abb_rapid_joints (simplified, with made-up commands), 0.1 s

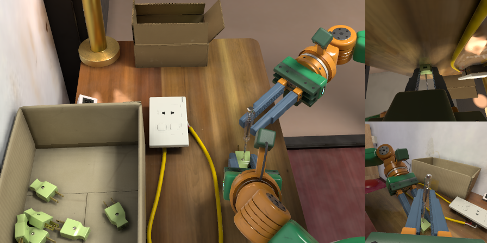R joints -51 20 37 121 124 -57 87, 282 -202 105, 76 63 -16, 64 -77 0, 12. L joints 22 -8 -46 81 52 -66 126, 286 -195 16, -8 -81 -58, 99 -11 1, 25. Torso joints 415. Camera 423 257 642, -4 -66 -75, -100 5 1
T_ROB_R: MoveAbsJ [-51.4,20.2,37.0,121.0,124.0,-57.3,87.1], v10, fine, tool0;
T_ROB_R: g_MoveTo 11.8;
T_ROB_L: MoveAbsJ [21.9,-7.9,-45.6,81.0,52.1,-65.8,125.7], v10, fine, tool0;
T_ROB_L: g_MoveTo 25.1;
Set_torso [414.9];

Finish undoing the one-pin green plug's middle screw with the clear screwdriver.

T_ROB_R: MoveAbsJ [-56.2,10.5,35.2,128.8,119.6,-48.7,86.9], v400, fine, tool0;
T_ROB_R: g_MoveTo 0.2;
T_ROB_L: g_MoveTo 0.0;
